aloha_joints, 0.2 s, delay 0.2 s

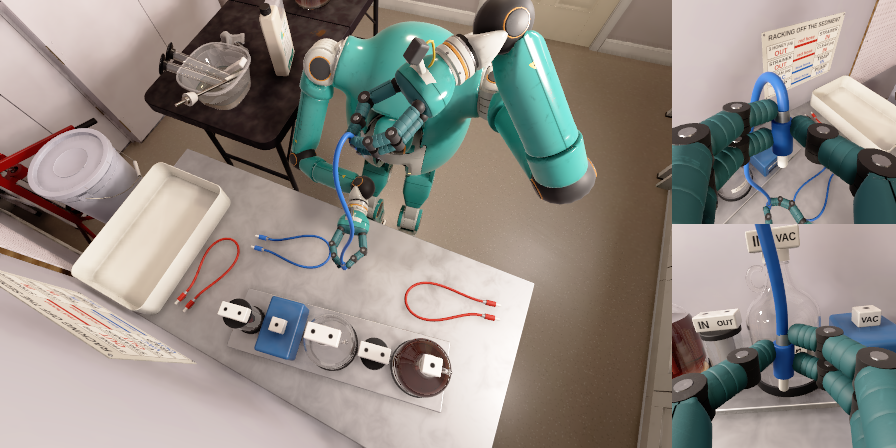R joints 35 18 -50 117 -47 -66 158, 513 -10 167, 99 13 1, 13 -99 -6, 8, tips 0 -14 145, 12 11 146, -12 12 147. L joints 108 49 -20 106 75 -91 128, 449 25 615, 69 -62 -38, -67 -74 0, 8, tips 0 12 145, 12 -12 147, -12 -14 147. Torso joints 472. Base. Camera 746 148 1006, -35 -24 -90, -37 92 -10
[1.887, 0.859, -0.350, 1.850, 1.317, -1.580, 2.236, 0.06, 0.000, 0.012, 0.145, 0.012, -0.012, 0.147, -0.012, -0.014, 0.147, 0.607, 0.322, -0.879, 2.050, -0.825, -1.151, 2.753, 0.07, 0.000, -0.014, 0.145, 0.012, 0.011, 0.146, -0.012, 0.012, 0.147, 0.472, 0.000, 0.000, 0.000]

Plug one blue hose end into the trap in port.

[1.779, 0.851, -0.446, 1.955, 1.110, -1.523, 2.326, 0.00, 0.000, -0.009, 0.134, 0.012, 0.004, 0.139, -0.012, 0.005, 0.139, 0.694, 0.330, -0.723, 2.111, -0.634, -1.211, 2.560, 0.00, 0.000, 0.007, 0.134, 0.012, -0.005, 0.138, -0.012, -0.004, 0.139, 0.471, 0.000, 0.000, 0.000]
